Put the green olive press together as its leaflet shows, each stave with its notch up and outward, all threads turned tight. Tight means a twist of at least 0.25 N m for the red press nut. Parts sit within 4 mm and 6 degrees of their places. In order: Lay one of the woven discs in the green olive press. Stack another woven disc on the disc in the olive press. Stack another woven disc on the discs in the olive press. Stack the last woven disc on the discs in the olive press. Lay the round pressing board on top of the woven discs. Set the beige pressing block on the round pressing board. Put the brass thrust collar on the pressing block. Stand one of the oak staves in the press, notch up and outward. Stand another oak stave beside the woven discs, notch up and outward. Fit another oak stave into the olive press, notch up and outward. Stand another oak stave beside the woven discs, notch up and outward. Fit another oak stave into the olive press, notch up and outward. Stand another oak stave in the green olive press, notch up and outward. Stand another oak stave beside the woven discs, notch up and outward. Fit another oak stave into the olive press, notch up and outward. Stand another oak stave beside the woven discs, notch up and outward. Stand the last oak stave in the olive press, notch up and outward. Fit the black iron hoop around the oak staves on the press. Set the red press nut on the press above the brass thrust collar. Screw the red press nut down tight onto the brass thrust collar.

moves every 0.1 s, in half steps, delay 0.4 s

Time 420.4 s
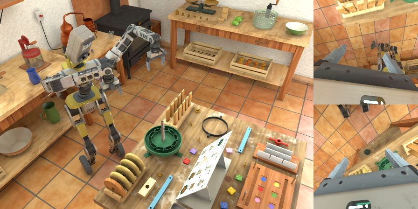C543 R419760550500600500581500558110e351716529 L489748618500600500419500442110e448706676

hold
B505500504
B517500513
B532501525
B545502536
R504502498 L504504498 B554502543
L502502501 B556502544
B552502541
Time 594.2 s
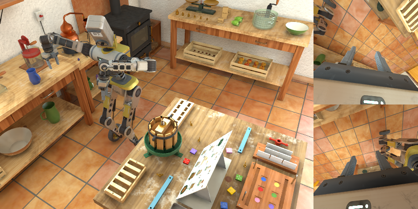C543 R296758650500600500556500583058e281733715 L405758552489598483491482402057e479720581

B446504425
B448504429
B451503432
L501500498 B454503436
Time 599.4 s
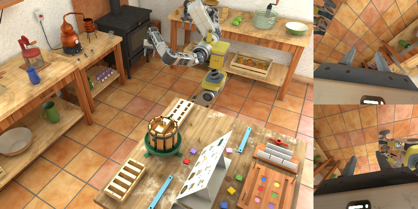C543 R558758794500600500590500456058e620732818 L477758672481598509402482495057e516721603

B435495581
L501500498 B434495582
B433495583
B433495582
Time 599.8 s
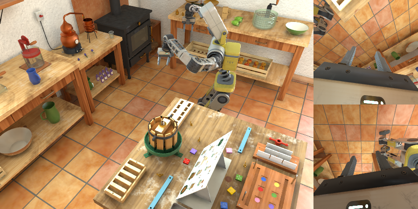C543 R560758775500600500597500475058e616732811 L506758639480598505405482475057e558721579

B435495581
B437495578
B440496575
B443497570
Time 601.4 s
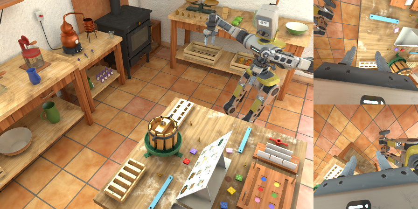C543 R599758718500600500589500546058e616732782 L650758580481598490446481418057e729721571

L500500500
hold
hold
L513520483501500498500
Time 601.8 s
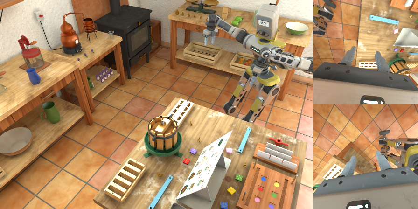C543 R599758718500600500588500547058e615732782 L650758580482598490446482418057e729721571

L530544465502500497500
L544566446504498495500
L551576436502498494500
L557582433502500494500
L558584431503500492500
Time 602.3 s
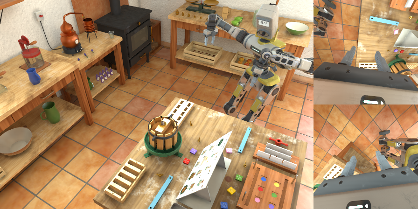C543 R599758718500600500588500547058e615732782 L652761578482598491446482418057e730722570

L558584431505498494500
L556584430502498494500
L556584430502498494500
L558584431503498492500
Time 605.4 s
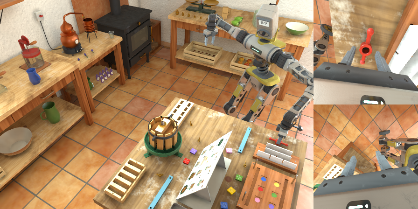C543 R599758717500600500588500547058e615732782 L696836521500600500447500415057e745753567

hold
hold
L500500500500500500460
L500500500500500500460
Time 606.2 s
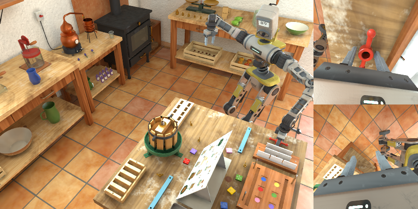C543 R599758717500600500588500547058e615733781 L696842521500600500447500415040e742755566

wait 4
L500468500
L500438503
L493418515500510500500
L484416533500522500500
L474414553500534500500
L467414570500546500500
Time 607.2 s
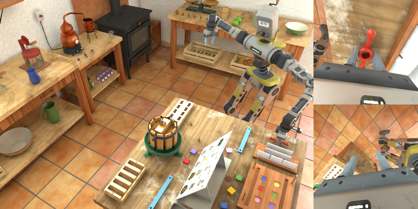C543 R599758717500600500588500547058e615733781 L696838521500600500447500415039e744755566

L462414582500552500500
L461412584501554498500
L461412584501554498500
L460410585501554498500
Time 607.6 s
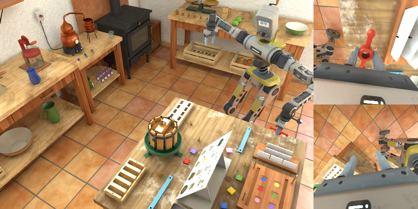C543 R599758717500600500588500547058e615733781 L693820529500600500432500427039e751754569

L462410586503556500500
L463412585502556501500
L460412585500554500500
L460410585501554498500e455456486
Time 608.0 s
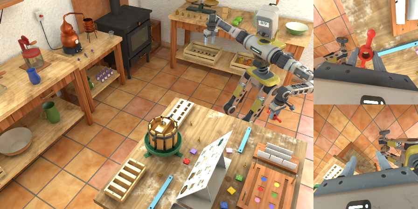C543 R599758717500600500588500547058e615733781 L685802547500600499409500458039e754753570

L460410585501556498500
L461412584503554500500
L464420580503550500500
L468426571500546500500
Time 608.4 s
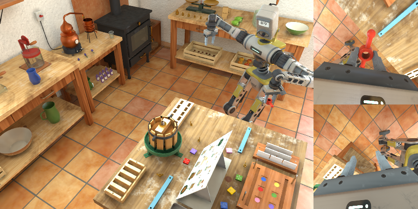C543 R599758717500600500588500547058e615733781 L678783565500600499400500497039e748749568

L475442556500536500500
L482458539503526500500
L491478521
L497492508500504500500
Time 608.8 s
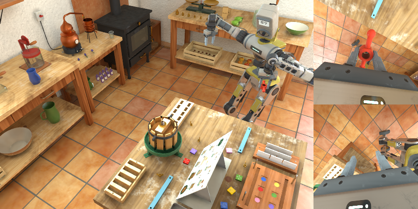C543 R599758717500600500588500547058e616732782 L670765582500600500406500534039e737739566

hold
hold
hold
B503500496
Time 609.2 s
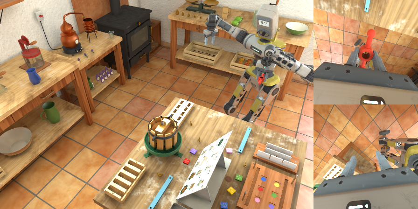C543 R599758717500600500588500547058e616732782 L667758589500600500412500548039e729733566

B509500488
B516500479
R497502500 B523499470
L497498500 B529499462
B535499454
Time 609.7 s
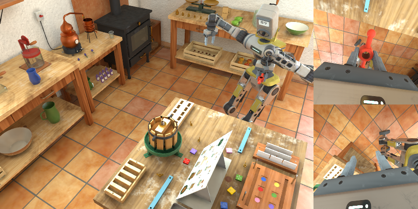C543 R599758718500600500589500546058e615732782 L666758589500600500413500549039e728733566

R499500502 B540498447
B545497440
B549497435
L498498503 B553497430
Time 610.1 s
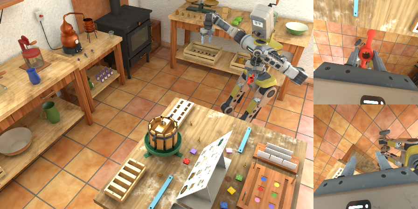C543 R592758724500600500593500537058e615732785 L647758589500600500418500557039e709733561

B556496425
B558496421
R500502503 L499498502500502500500 B560495418
B562495417
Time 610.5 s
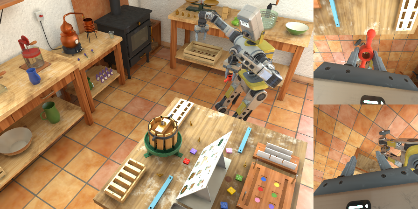C543 R581758737500600500598500520058e615732793 L610758594500600500430500571039e669733556

B563495416
B563495417
B562495418
B560496420
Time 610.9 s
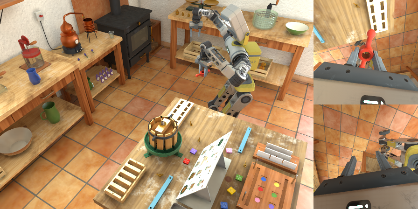C543 R572758757500600500600500496058e618732802 L566758611500600500449500586039e615733559

B557496422
B555496426
B552497431
B548497437
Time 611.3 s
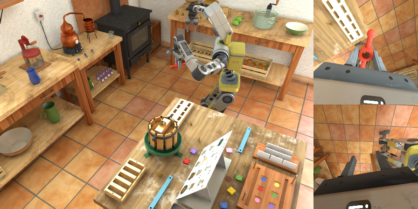C543 R566758779500600500596500472058e622732812 L525758639500600500472500596039e560733577

B542498443
B537498449
B532499457
R500500500 L501498498 B526499465
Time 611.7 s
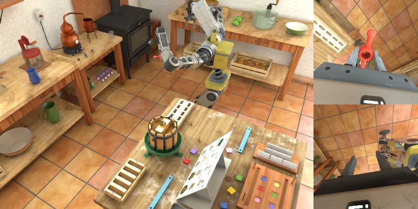C543 R566758799500600500588500452058e629732819 L496758671500600500493500600039e516733603

B520500473
R501498498 L502498497502498501500 B514500482
R500498497 L502498497 B507500491
L501498496 B503500499
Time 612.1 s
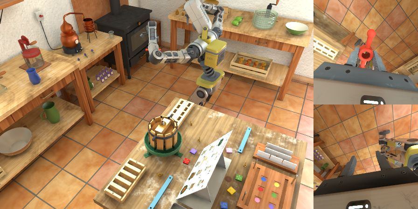C543 R569758812500600500580500440058e634732823 L481758695500600500508500600039e489733628

L502496497 B503500506
B507500512
B511500517
B515500522
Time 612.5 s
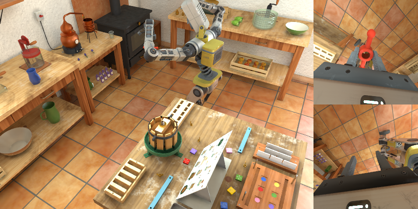C543 R570758816500600500577500436058e636732825 L477758703500600500511500599039e480733637

B519501528
B522501534
R497500500 L498500499 B525501539
B528501544
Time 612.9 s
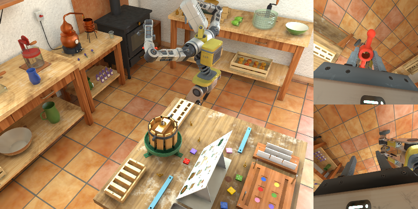C543 R563758817500600500580500439058e630732828 L475758701500600500507500600039e481733635

B532501549
B535502554
L498498499 B537502559
R498500499 B540502563
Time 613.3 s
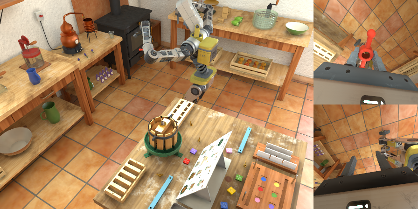C543 R543758819500600500585500448058e610732836 L468758694500600500497500600039e481733630

B542502566
B545503570
B547504573
B549504577
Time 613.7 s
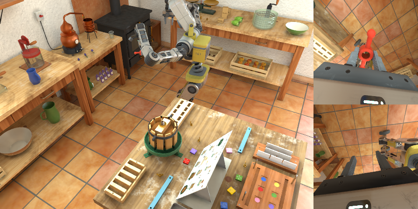C543 R513758819500600500593500463058e577732846 L459758683500600500480500598039e482733622

B550504579
B552503582
B553504583
R498500499 B554504585
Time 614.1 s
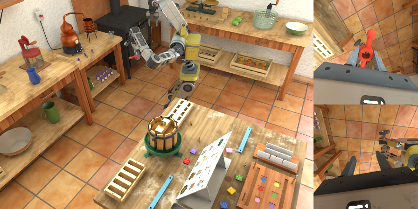C543 R474758811500600500599500483058e533732851 L450758667500600500460500592039e485733612

L501500498 B555505586
B556504587
B556504588
B556504588
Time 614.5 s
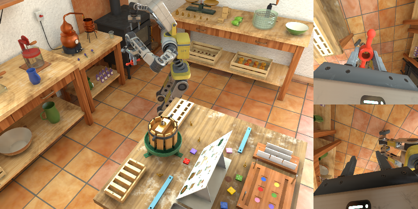C543 R433758792500600500600500508058e480732845 L445758646500600500439500579039e492733602

B556505587
B555505586
B554505586
B553504585
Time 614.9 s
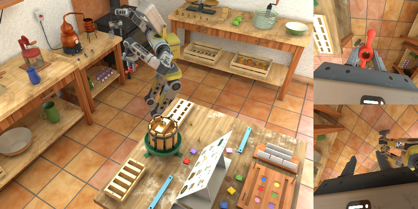C543 R395758761500600500594500533058e428732825 L445758624500600500421500561039e502733593

B553504582
B551503580
L500498500 B550503578
B548503575
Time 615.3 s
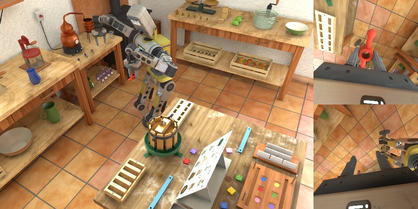C543 R368758722500600500583500556058e382732792 L451758602500600500408500539039e513733587

B546503571
B543503568
B541503565
B538502560
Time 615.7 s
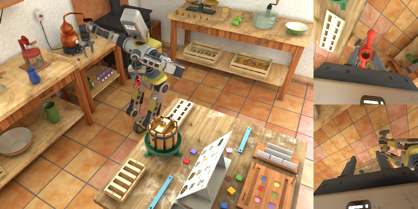C543 R352758681500600500567500574058e349732752 L460758584500600500401500516039e525733584

L500498500 B536502556
R500500503 B533501551
R500500503 B530501547
B526501541
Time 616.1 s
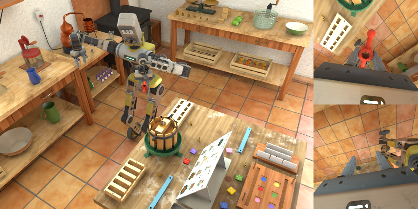C543 R346758644500600500551500586058e329732712 L472758571500600500400500496039e535733584

L499498502 B523501536
B520501531
B516500526
R499500502 B512500520
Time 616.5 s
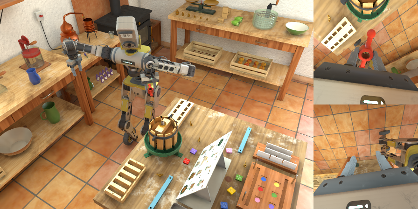C543 R346758617500600500538500593058e319732680 L482758562500600500402500481039e543733585

B509500514
L499496502 B506500508
L498498499
hold
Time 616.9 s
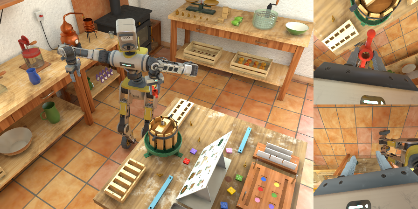C543 R349758601500600500530500596058e315732660 L488758558500600500404500473039e548733586

hold
hold
R500500500
hold
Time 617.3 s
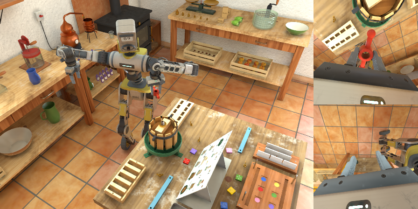C543 R349758597500600500528500596058e315732653 L490758557500600500404500471039e549733586

hold
L508506473
L515516444
L520524417502500501500
L524528400502498501500
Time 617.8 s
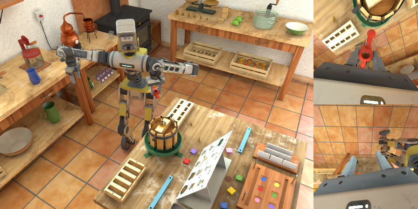C543 R349758597500600500528500596058e315732654 L490758557500600500404500471039e549733586

L528530391
L528532391
L527532395500500500500e464496468
L525530405
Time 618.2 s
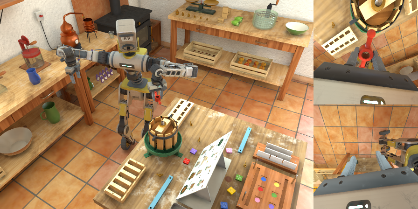C543 R349758597500600500528500596058e315732654 L493762544499600501404499470039e547734584

L517528432
L509528462
L504516485
L501504496
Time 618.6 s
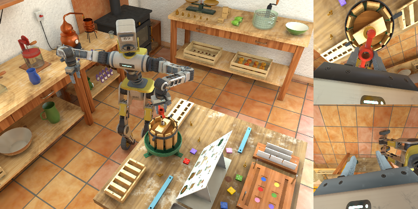C543 R349758597500600500528500596058e315732654 L498769521499600502405500470039e540735577

L498498499500498500500
hold
L499498502500500500500
hold
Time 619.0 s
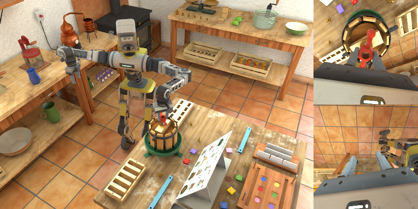C543 R349758597500600500528500596058e315732654 L500774514499600502405500470039e536736574

hold
hold
hold
hold
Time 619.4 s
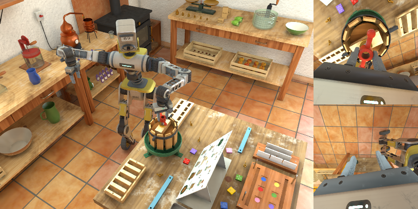C543 R349758597500600500528500596058e315732654 L500774514499600502405500469039e536736573

L502496501
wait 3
L497504500
L497508500
L497510500
L500508500
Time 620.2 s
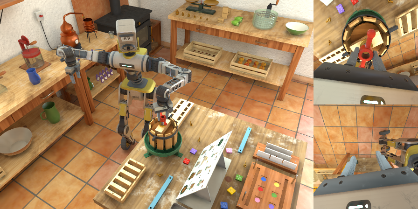C543 R349758597500600500528500596058e315732654 L500774514499600502405500469039e536736574

L500512500
L500514500
hold
L499502502500504500500
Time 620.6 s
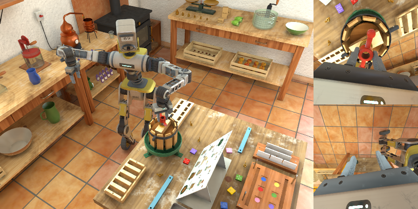C543 R349758597500600500528500596058e315732654 L500776514499600502405500469039e536737574

L499502502500526500500
L499502502500550500500
L499502502500560500500
L499502502500564500500
